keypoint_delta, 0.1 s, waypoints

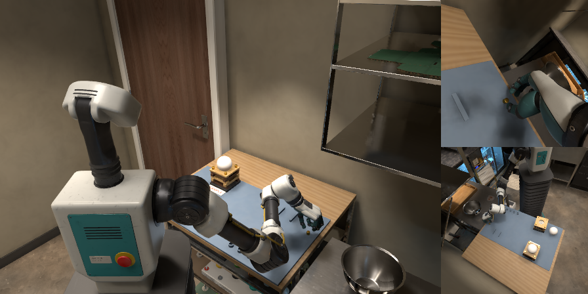R 311 929 997, 0 100 -1, 98 -1 -19, 22, tips 15 29 124, 24 65 126, 6 66 126, -10 41 66, -22 39 60. Base. Camera 983, -2 48 87, 100 5 0

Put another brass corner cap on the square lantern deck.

R500516501504500498495500500t500501500i501500500m500499500r500500500l501500499 B500500500
